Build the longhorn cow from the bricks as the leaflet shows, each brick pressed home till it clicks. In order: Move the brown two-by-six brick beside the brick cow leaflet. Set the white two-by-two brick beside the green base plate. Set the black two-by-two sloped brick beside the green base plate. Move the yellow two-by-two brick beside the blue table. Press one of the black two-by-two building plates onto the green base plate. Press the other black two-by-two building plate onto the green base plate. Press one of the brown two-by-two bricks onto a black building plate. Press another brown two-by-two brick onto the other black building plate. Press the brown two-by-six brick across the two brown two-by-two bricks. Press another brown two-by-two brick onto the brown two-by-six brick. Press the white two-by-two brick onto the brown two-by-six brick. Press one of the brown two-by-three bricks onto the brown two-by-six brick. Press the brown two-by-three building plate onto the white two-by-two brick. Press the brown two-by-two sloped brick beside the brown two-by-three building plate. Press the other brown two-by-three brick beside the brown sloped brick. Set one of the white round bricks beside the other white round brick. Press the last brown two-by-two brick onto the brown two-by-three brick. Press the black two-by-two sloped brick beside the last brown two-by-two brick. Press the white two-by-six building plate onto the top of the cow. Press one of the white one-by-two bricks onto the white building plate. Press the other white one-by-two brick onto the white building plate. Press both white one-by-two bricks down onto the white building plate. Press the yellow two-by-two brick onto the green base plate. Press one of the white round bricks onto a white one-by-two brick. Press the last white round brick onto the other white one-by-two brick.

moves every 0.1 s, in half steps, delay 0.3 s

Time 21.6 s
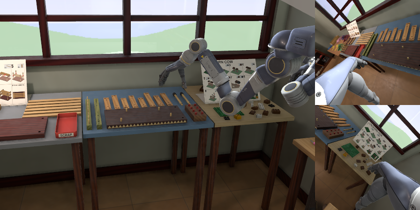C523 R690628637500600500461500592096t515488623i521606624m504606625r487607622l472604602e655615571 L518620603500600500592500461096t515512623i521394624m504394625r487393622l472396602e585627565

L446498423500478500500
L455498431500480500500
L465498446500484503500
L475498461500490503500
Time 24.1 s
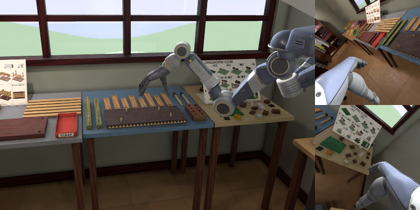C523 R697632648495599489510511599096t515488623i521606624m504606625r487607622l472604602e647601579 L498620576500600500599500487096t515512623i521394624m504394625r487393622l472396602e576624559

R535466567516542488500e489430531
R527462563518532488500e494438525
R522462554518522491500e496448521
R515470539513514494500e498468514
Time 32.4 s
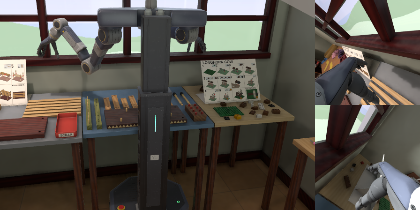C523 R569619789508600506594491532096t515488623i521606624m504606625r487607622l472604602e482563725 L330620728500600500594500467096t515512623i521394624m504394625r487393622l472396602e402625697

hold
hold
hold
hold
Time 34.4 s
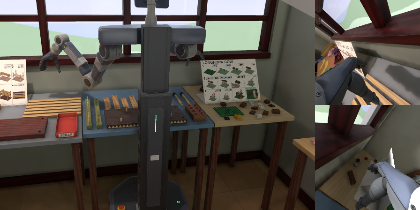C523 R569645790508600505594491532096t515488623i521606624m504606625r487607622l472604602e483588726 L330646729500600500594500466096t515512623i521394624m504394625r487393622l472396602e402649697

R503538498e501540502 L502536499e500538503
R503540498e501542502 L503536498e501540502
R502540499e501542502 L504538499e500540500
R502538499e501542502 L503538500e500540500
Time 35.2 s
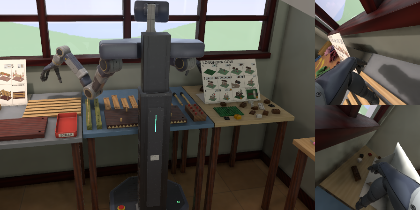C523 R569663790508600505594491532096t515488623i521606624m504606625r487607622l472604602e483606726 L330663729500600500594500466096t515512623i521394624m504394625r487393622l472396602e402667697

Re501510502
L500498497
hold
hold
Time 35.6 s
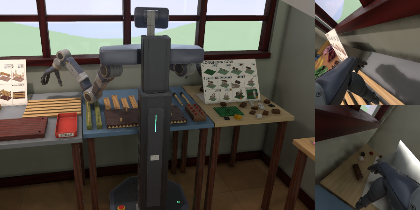C523 R569666790508600505594491532096t515488623i521606624m504606625r487607622l472604602e483611725 L330667729500600500594500466096t515512623i521394624m504394625r487393622l472396602e402672698

R502502499
hold
Ri498500500m500487500r500495501
Ri496500500m500461491r500472499l501485506
Ri495500500m501444468r501440477l505454502
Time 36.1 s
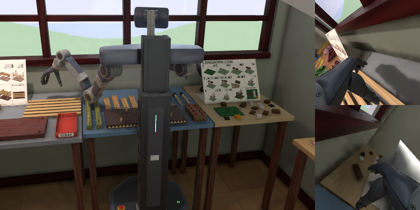C523 R569666790508600505594491532096t515488623i521606624m504606625r487607622l472604602e483611725 L330667729500600500594500466096t515512623i521394624m504394625r487393622l472396602e402672698

Rm502455454r502442452l507437477
Ri498500500m502478461r505468448l506454454
Rl504483460
Rr500500489l501499481
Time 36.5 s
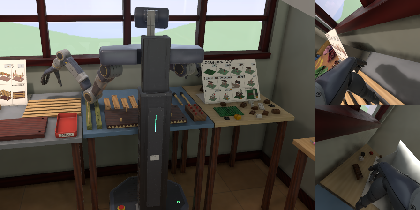C523 R569666790508600505594491532074t515488623i516604624m505549595r488547599l475556603e483611725 L330667729500600500594500466096t515512623i521394624m504394625r487393622l472396602e402672698

Rm500500498l500501494
R506502501501502502500t500502501i500498501r500500499l501501496
R512510503506508501500t500509503i500491503m500500498r500500498l501501497
R519516505510512503500t500505501i500496501m500500499r500500499
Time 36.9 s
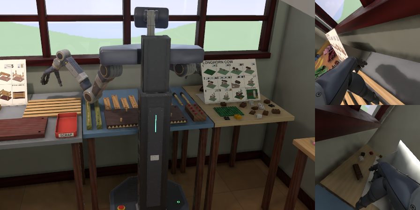C523 R569666790508600505594491532072t515488623i515606624m506544575r490540567l478538563e483611725 L330667729500600500594500466096t515512623i521394624m504394625r487393622l472396602e402672698

R521516507510512503500t500510502i500492502r500500499l500500499
R521514507510514503500t500499499i500503499m500500501r500500501
R521514507510514503500t500504501i500499500m500499500r500500501
R522514508510514503500t500514501i500490501m500500497r500501498l500500498
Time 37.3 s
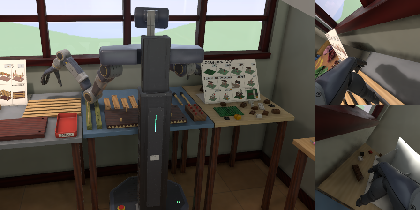C523 R572669792507599510597490524059t515495625i516596627m506544574r490540565l479539560e484614728 L330667729500600500594500466096t515512623i521394624m504394625r487393622l472396602e402672698

R523516507511514504500t500502500i500502499m500500501r500501500l500500501e512514516
R521516507512514503500t499499499i499508498m500500501r500500501l500500501e513510513
R521516507511514501500t499496498
R521516507510512503500t500500499i500500498
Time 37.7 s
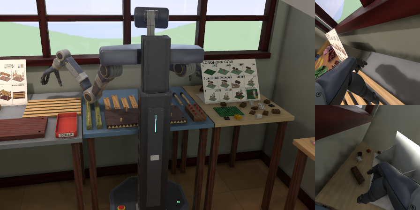C523 R576672794507598517599491512045t515505626i516586628m506543572r490541565l479539558e487617731 L330667729500600500594500466096t515512623i521394624m504394625r487393622l472396602e402672698

R521516507510512503500t500503499
R521516507510514503500t500508501i500499500m500500499r500500499l500500499
R519514508510514503500t500502500i500505499m500501500l501500500
R521514507510514503500t500505500i500497499m500500501
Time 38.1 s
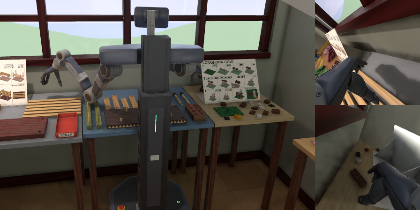C523 R581676796507597524600492502050t515502624i515590627m506543574r490540566l478539560e490621733 L330667729500600500594500466096t515512623i521394624m504394625r487393622l472396602e402672698

R521516507510514503500i500494499m500500501
R521516507511514504500t500504500i500491499
R521516507511514504500t500504500i500496500
R521516507510512503500t500504500i500495500
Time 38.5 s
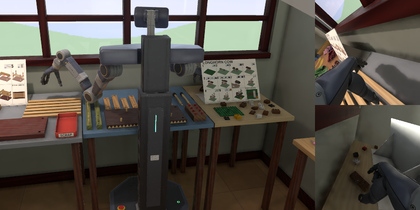C523 R585679798509595530599494490044t515508624i515589626m506544575r490540566l479539560e493625736 L330667729500600500594500466096t515512623i521394624m504394625r487393622l472396602e402672698

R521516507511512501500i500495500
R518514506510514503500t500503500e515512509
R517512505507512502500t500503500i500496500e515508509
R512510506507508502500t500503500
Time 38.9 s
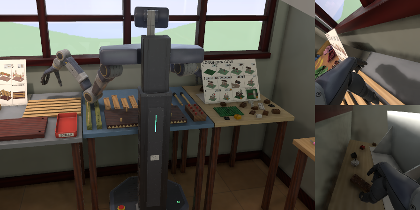C523 R589683801510592537598498480036t515512624i515582625m506544575r490540566l479539560e496629738 L330667729500600500594500466096t515512623i521394624m504394625r487393622l472396602e402672698

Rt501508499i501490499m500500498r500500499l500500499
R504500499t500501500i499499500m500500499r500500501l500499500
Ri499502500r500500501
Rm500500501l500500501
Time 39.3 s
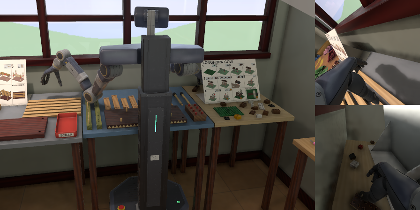C523 R591685802511591540596500473029t515516624i516576625m506544574r490540566l479539559e499630739 L330667729500600500594500466096t515512623i521394624m504394625r487393622l472396602e402672698

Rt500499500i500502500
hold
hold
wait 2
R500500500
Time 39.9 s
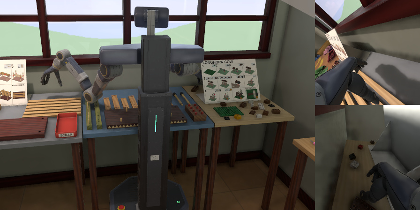C523 R592685802511591540596500473030t515516624i515578625m506544574r490540567l479539560e499630739 L330667729500600500594500466096t515512623i521394624m504394625r487393622l472396602e402672698

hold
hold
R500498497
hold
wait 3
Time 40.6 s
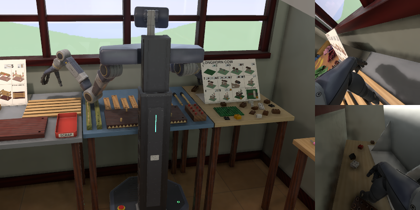C523 R591685802511591540596500473030t515516624i515578625m506544574r490540567l479539560e498630739 L330667729500600500594500466096t515512623i521394624m504394625r487393622l472396602e402672698

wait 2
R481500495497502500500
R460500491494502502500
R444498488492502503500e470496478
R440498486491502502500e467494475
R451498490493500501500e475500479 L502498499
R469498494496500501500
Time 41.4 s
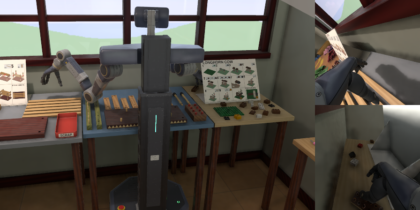C523 R585685801511592538596500472030t515516624i515578625m506544574r490540567l479539560e494630736 L330667729500600500594500466096t515512623i521394624m504394625r487393622l472396602e402672698

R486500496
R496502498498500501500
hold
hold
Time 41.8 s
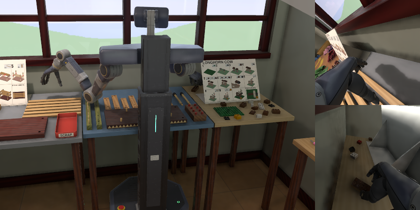C523 R575685799510594534596499472030t515516624i515578625m506544574r490540567l479539560e490630732 L330667729500600500594500466096t515512623i521394624m504394625r487393622l472396602e402672698

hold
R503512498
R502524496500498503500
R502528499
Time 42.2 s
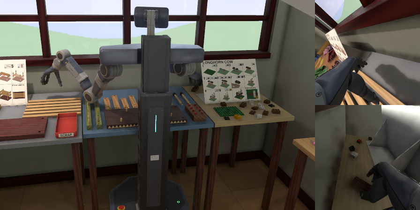C523 R575685799510594533596499472030t515516624i515578625m506544574r490540567l479539560e490630732 L330667729500600500594500466096t515512623i521394624m504394625r487393622l472396602e402672698

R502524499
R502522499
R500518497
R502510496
